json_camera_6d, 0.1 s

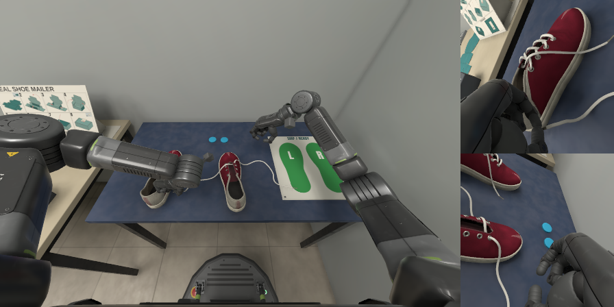R 129 -51 641, -4 71 71, -88 -36 31, 5, tips 18 32 106, 18 62 108, 6 43 74, -10 40 66, -22 39 60. L -207 142 570, -12 77 63, 81 45 -38, 0, tips 17 -39 107, 19 -52 108, 6 -44 67, -10 -41 60, -21 -40 54. Base. Head 0 46. Camera 602, 0 -66 -76
{"right": {"position": [0.129, -0.051, 0.641], "rotation": [-0.469, 0.611, -0.637, -0.882, -0.358, 0.306], "gripper": 0.005, "thumb": [0.018, 0.032, 0.106], "index": [0.018, 0.062, 0.108], "middle": [0.006, 0.043, 0.074], "ring": [-0.010, 0.040, 0.066], "little": [-0.022, 0.039, 0.060]}, "left": {"position": [-0.207, 0.142, 0.570], "rotation": [0.576, -0.462, 0.674, 0.808, 0.447, -0.384], "gripper": 0.000, "thumb": [0.017, -0.039, 0.107], "index": [0.019, -0.052, 0.108], "middle": [0.006, -0.044, 0.067], "ring": [-0.010, -0.041, 0.060], "little": [-0.021, -0.040, 0.054]}, "base": [0.000, 0.000, 0.000], "head": [-0.001, 0.800]}

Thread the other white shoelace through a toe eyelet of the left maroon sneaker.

{"right": {"position": [0.129, -0.051, 0.642], "rotation": [-0.469, 0.611, -0.638, -0.882, -0.358, 0.305], "gripper": 0.005, "thumb": [0.018, 0.032, 0.106], "index": [0.018, 0.062, 0.108], "middle": [0.006, 0.043, 0.073], "ring": [-0.010, 0.040, 0.065], "little": [-0.021, 0.039, 0.060]}, "left": {"position": [-0.176, 0.178, 0.574], "rotation": [0.486, -0.554, 0.676, 0.870, 0.375, -0.319], "gripper": 0.000, "thumb": [0.018, -0.043, 0.105], "index": [0.020, -0.048, 0.106], "middle": [0.006, -0.044, 0.068], "ring": [-0.010, -0.042, 0.060], "little": [-0.021, -0.040, 0.055]}, "base": [0.000, 0.000, 0.000], "head": [-0.001, 0.800]}
